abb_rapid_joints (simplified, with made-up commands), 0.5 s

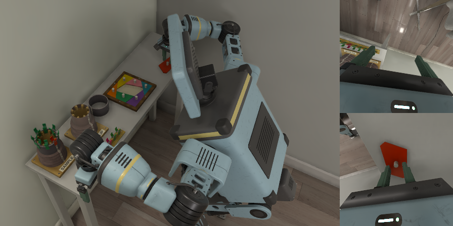R joints 130 75 -84 110 94 -98 135, 474 -420 41, 0 0 -100, 98 -19 0, 32. L joints 51 132 3 99 134 -99 9, 370 470 281, 0 0 -100, 0 100 0, 110. Torso joints 237. Base. Camera 5 883 1267, 20 -61 -77, -93 -37 5
T_ROB_R: MoveAbsJ [130.2,75.5,-83.8,109.5,93.5,-98.3,135.1], v10, fine, tool0;
T_ROB_R: g_MoveTo 32.0;
T_ROB_L: MoveAbsJ [50.5,132.4,3.2,99.3,134.5,-99.2,9.1], v10, fine, tool0;
T_ROB_L: g_MoveTo 110.0;
Set_torso [236.8];
Set_base [0.0,0.0,0.0];

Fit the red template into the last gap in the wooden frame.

T_ROB_R: MoveAbsJ [127.7,75.9,-84.5,110.2,91.9,-95.5,135.0], v50, fine, tool0;
Set_base [-0.1,-0.2,0.0];
